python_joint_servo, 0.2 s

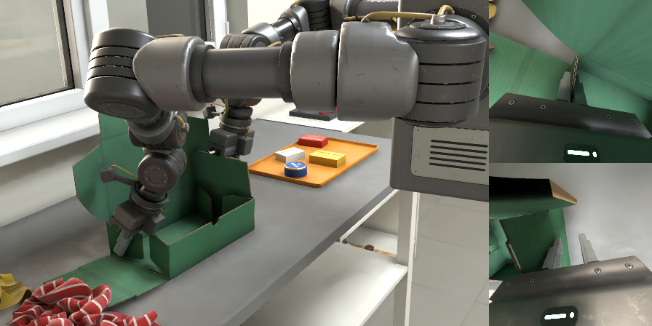R joints 91 19 -105 97 -66 -10 -7, 558 -100 78, 20 13 -97, -9 -98 -15, 32. L joints 91 15 -124 89 -50 -28 -19, 641 157 24, 52 3 -86, 0 -100 -4, 4. Torso joints 777. Base. Camera -42 932 547, 44 -83 -34, -89 -45 -4
right.servo_j([1.593, 0.330, -1.824, 1.685, -1.147, -0.167, -0.128])
right.gripper.move(0.032)
left.servo_j([1.595, 0.269, -2.156, 1.554, -0.864, -0.495, -0.326])
left.gripper.move(0.004)
torso.move(0.777)
base.move(0.000, 0.000, 0.000)

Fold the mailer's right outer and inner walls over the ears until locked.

right.servo_j([1.563, 0.393, -1.805, 1.743, -1.081, -0.218, -0.130])
right.gripper.move(0.060)
left.servo_j([1.580, 0.259, -2.165, 1.540, -0.842, -0.508, -0.350])
left.gripper.move(0.000)
